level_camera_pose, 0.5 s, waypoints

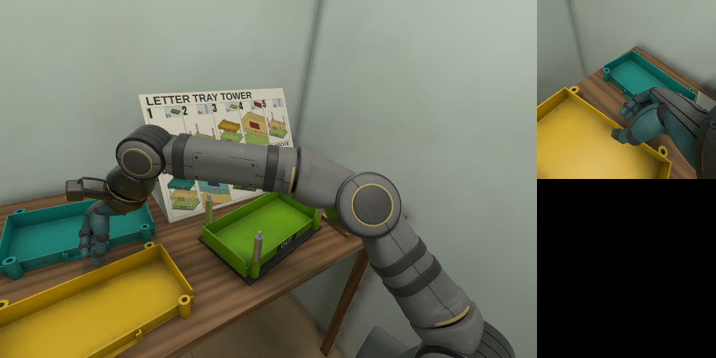R -250 374 324, -9 87 -48, -69 29 66, 25, tips 13 20 104, 20 58 105, 6 58 105. Camera 450, 6 51 86, 99 -12 0
R438593331491587452431529566025t500500500i500500500m500500500

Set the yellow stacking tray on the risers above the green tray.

R435606329491587452431529566025m499500500
